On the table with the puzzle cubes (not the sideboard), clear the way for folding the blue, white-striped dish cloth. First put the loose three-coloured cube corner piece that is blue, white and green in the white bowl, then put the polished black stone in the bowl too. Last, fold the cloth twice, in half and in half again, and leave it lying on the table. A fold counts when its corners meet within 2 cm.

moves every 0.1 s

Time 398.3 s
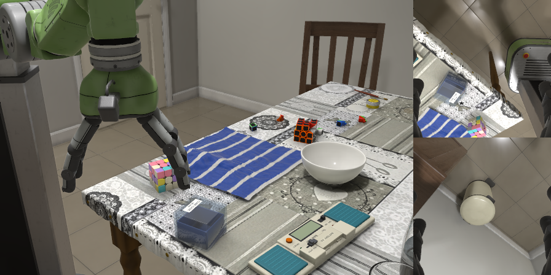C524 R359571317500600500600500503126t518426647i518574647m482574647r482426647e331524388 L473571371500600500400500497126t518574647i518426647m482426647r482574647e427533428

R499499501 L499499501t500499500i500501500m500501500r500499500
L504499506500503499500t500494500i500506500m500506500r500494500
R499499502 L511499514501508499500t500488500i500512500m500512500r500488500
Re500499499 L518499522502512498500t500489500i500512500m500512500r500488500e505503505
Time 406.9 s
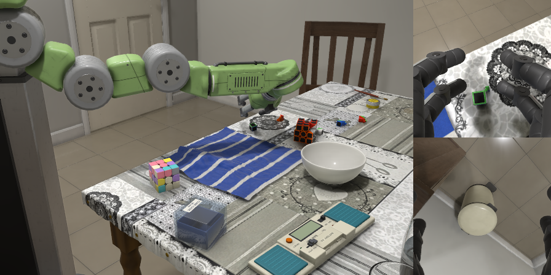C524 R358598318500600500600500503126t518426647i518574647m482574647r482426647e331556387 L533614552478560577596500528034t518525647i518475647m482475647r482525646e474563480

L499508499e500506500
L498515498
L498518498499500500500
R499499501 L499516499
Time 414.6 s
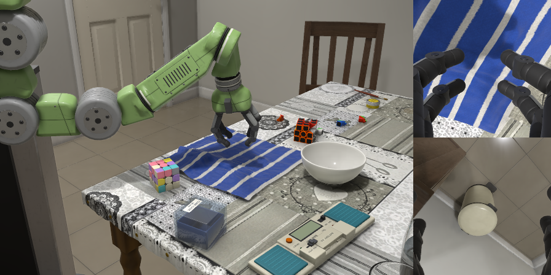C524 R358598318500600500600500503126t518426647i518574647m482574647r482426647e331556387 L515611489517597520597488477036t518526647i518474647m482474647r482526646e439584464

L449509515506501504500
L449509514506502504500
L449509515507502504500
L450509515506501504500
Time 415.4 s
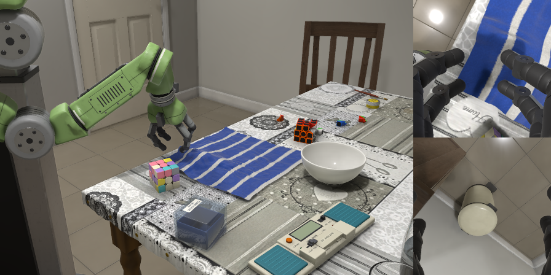C524 R358598318500600500600500503126t518426647i518574647m482574647r482426647e331556387 L475620500511593535596500472036t518526647i518474647m482474647r482526646e403592457

L483523506502500502500
L492517503
L497512501
L498509501
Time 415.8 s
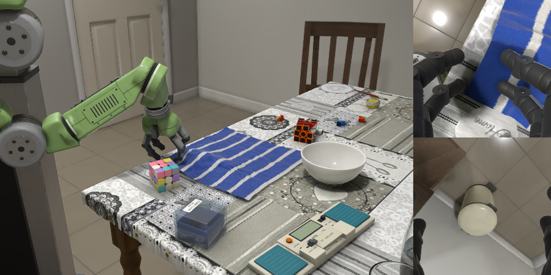C524 R358598318500600500600500503126t518426647i518574647m482574647r482426647e331556387 L472626501510593537596501472036t518526647i518474647m482474647r482526646e398596456

L499506500
hold
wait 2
Lr500501501
hold
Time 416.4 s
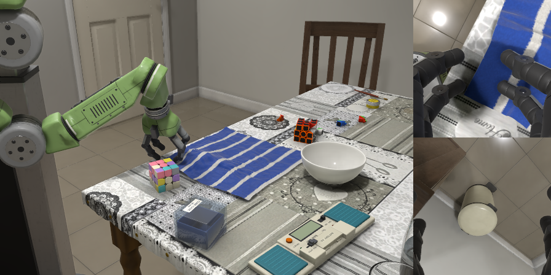C524 R358598318500600500600500503126t518426647i518574647m482574647r482426647e331556387 L472626501510592537596501472036t518526647i518474647m482474646r482526646e398596456

hold
Lr500501502
L499505500t500495500i500505500m500505500r500497501
L501503500r500496501
L502503500t500495500i500505500r500496500e503505501
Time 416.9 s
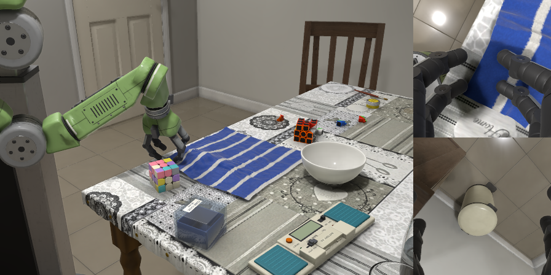C524 R358598318500600500600500503126t518426647i518574647m482574647r482426647e331556387 L472626501510593537596501472029t518522647i518477647m482476646r482524646e398596456

L502503500t500495500i500505500m500505500r500496500
L502503500t500495500i500505500m500504500r500496500
L502503499t500495500i500505500
L502503499t500495500i500505500m500504501r500497501
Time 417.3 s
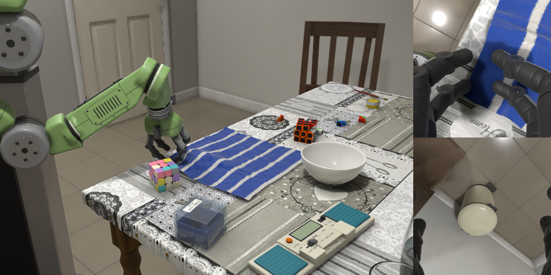C524 R358598318500600500600500503126t518426647i518574647m482574647r482426647e331556387 L473626501510593537596501472017t518516647i518483647m482480646r482519646e399597456

L503503499t500495500i500505500m500504500r500497501
L503503499t500495500i500505500m500504500r500497501
L503503500t500495500i500505500m500505500r500496501
L503503500t500495500i500505500m500505500r500496501
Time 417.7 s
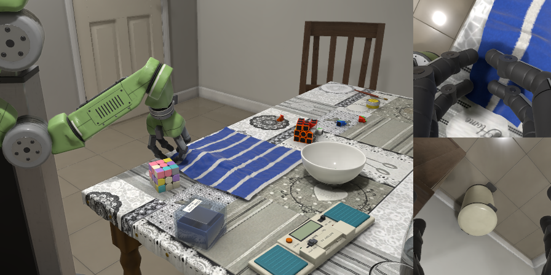C524 R358598318500600500600500503126t518426647i518574647m482574647r482426647e331556387 L475626500509593537596501472005t518510647i518489647m482483646r482514646e400597457

L503503500t500495500i500506500r500496501
L502503500t500495500i500506500m500505500r500496501
L501503500t500495500i500506500r500496501
Lt500494499i500506499m500505500r500496500
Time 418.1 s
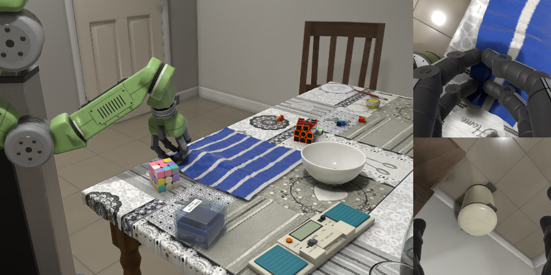C524 R358598318500600500600500503126t518426647i518574647m482574647r482426647e331556387 L476626500510593537596501472000t518505648i518493648m482488646r482509646e401597457

Lt500494499i500508499m500505500r500495500
L499503501m500505500r500495500
Lm500505500r500496500
Lm500505500r500495500
Li500507497m500506499r500494499
Li500509496m500504498r500497498
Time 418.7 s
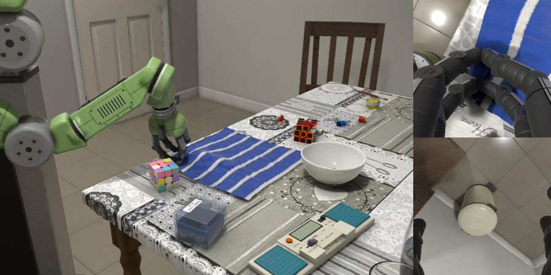C524 R358598318500600500600500503126t518426647i518574647m482574647r482426647e331556387 L476626500510593536596501472000t518505648i518493649m482490648r482506647e402597457

Lt500490496i500514494m500509496r500492496
Lt500487494i500519491m500514494r500487494
Lm500514494r500486494
hold
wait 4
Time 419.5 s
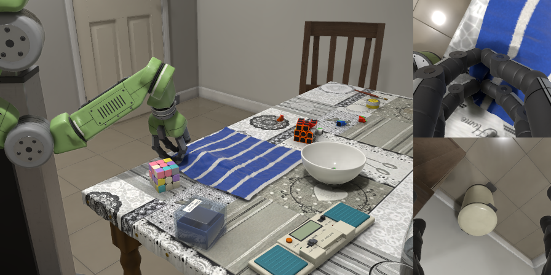C524 R358598318500600500600500503126t518426647i518574647m482574647r482426647e331556387 L476626500510593536596501472000t518504648i518494649m482490647r482506647e402597457

hold
hold
hold
hold
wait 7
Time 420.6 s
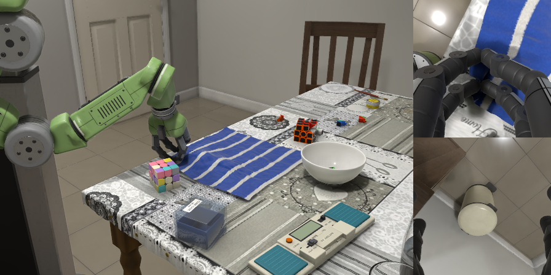C524 R358598318500600500600500503126t518426647i518574647m482574647r482426647e331556387 L476626500510593537596501472000t518504648i518494649m482490647r482506647e402597457

hold
hold
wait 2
L505493500
L512482499
